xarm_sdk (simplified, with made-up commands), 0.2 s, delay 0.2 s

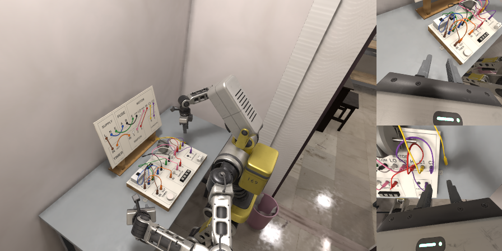R 424 -199 1000, -16 -5 -99, 29 -96 0, 36. L 309 397 1019, 48 -58 -66, -77 -64 0, 36. Base. Camera -45 828 1960, 31 -71 -63, -86 -49 12
right.set_servo_cartesian([424.0, -199.5, 999.6, -180.0, 9.4, 16.7])
right.set_gripper_position(281)
left.set_servo_cartesian([309.1, 397.2, 1018.6, -179.7, -48.9, -50.6])
left.set_gripper_position(282)
base.move(0.0, 0.0, 0.0)

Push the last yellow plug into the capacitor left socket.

right.set_servo_cartesian([438.9, -228.3, 954.2, -179.7, 23.7, 20.6])
left.set_servo_cartesian([309.1, 397.4, 1018.3, -179.7, -48.9, -50.5])
